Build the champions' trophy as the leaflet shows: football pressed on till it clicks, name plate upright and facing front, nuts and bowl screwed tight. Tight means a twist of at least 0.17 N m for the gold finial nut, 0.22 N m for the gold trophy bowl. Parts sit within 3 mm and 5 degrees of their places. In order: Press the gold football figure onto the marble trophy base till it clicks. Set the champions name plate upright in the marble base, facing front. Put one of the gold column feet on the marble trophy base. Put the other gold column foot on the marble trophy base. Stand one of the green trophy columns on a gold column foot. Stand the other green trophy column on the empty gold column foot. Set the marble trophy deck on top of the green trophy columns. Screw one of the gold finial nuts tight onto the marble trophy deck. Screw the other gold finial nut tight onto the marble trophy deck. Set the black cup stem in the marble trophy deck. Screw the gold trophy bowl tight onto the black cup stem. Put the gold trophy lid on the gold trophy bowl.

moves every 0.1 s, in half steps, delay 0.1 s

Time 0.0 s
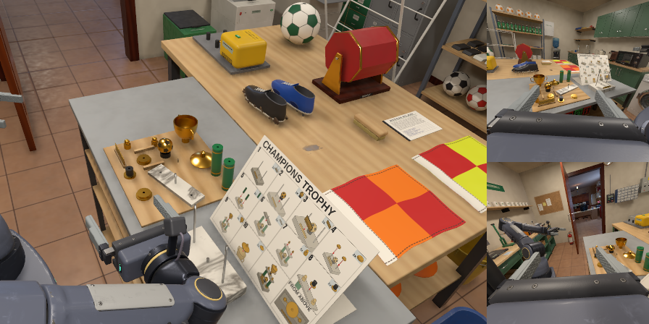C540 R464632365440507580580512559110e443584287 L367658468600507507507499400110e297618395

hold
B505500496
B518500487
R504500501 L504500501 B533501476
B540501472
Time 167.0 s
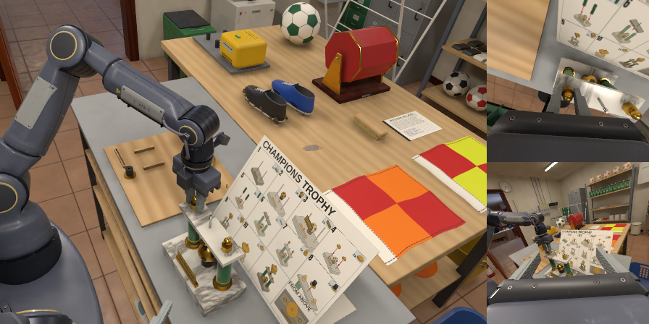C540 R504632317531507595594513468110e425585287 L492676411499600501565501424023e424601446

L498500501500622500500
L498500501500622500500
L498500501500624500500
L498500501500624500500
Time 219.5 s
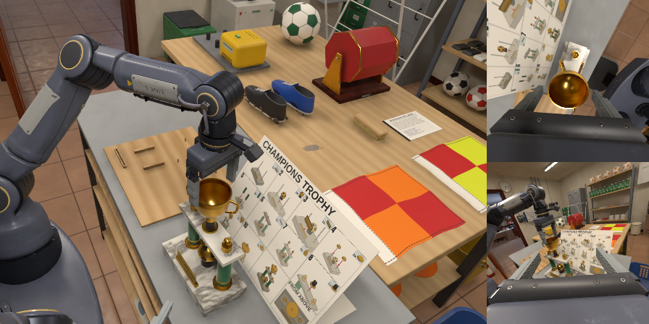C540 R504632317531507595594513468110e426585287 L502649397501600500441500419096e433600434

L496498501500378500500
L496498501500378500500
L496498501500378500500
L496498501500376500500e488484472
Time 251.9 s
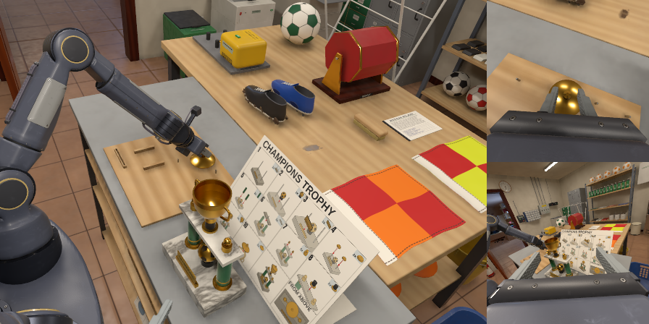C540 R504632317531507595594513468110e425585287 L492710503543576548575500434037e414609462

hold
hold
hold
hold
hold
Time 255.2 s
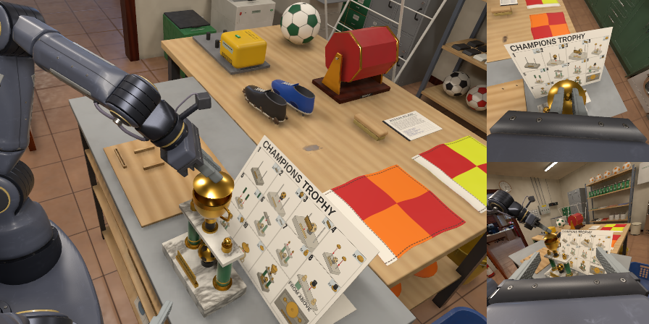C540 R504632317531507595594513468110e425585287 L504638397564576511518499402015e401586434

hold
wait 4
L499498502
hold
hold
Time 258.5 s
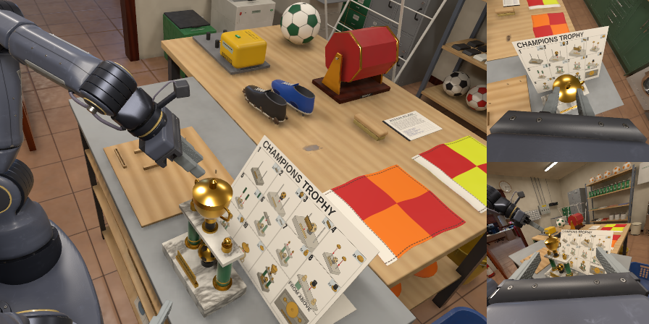C540 R504632317531507595594513468110e426585287 L493631396564576511517499402032e390584433

L447494494
L474498497
hold
L498500501
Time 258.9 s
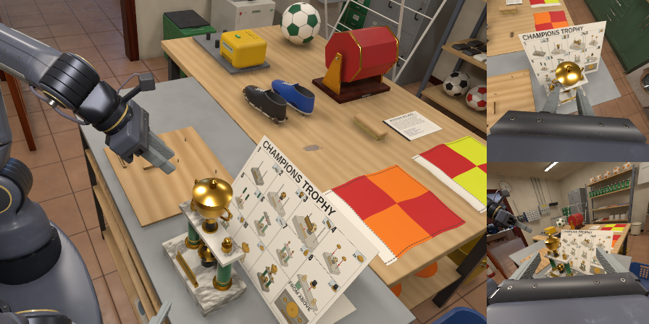C540 R504632317531507595594513468110e425585287 L481629394564576511518499402032e377584430

hold
hold
hold
hold
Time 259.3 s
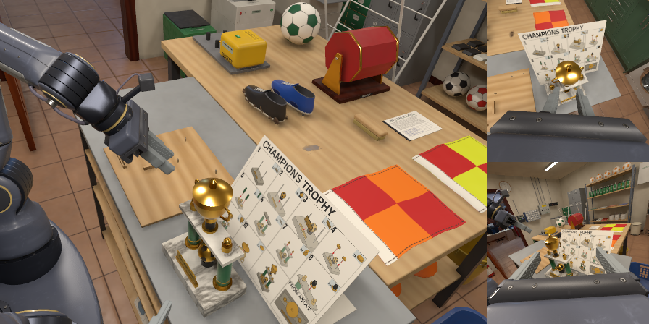C540 R504632317531507595594513468110e425585287 L481629394564576511518499402032e377584430

hold
hold
hold
hold
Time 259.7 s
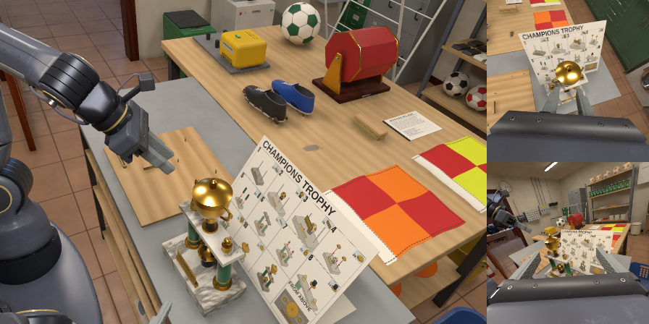C540 R504632317531507595594513468110e425585287 L481629394564576511518499402032e377584430

done
